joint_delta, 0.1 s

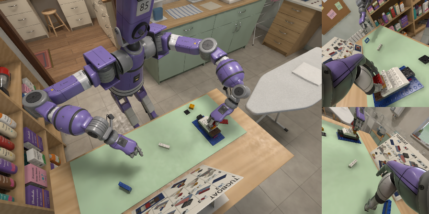R joints 103 97 -85 126 86 -48 4, 403 -333 1001, 0 0 -100, 90 44 0, 61, tips 15 -4 125, 15 99 126, 6 43 74, -10 40 66. L joints 121 22 -121 51 153 -69 -90, 587 96 977, 0 0 -100, 20 98 0, 26, tips 17 -25 124, 24 -65 126, 6 -65 125, -10 -43 55. Torso joints 452. Base. Camera 733 -429 1729, -45 42 -79, 71 71 -3

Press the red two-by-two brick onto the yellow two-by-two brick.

R499500499500499501500501t500500500i500501500m500500499r500500500 L493502515501484499507485t504470489i498516495m500514494r500500500
